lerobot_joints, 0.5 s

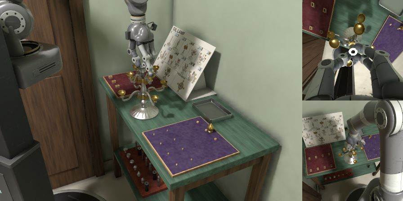R joints 36 24 3 123 -13 37 69, 429 -249 252, 0 -2 -100, -33 -94 2, 4, tips 0 -14 175, 30 13 177, 0 13 177, -30 95 176. Torso joints 915. Base. Camera -516 -772 712, 77 38 -51, 44 -90 -1
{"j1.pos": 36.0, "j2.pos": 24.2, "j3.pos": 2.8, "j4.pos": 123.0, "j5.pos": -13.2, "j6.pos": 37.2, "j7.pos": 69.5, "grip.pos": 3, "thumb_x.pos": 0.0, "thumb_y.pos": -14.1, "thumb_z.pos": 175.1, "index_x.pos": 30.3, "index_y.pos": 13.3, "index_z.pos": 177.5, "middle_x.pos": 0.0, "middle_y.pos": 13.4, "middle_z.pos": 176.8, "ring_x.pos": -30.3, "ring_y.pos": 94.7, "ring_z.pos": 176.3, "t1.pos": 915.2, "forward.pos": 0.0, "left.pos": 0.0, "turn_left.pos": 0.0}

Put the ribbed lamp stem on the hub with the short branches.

{"j1.pos": 36.1, "j2.pos": 24.5, "j3.pos": 2.7, "j4.pos": 123.1, "j5.pos": -13.1, "j6.pos": 36.6, "j7.pos": 69.5, "grip.pos": 0, "thumb_x.pos": 0.0, "thumb_y.pos": -9.0, "thumb_z.pos": 173.1, "index_x.pos": 30.3, "index_y.pos": 8.3, "index_z.pos": 175.5, "middle_x.pos": 0.0, "middle_y.pos": 10.0, "middle_z.pos": 175.4, "ring_x.pos": -30.3, "ring_y.pos": 95.0, "ring_z.pos": 176.2, "t1.pos": 915.2, "forward.pos": 0.2, "left.pos": 0.0, "turn_left.pos": 0.0}
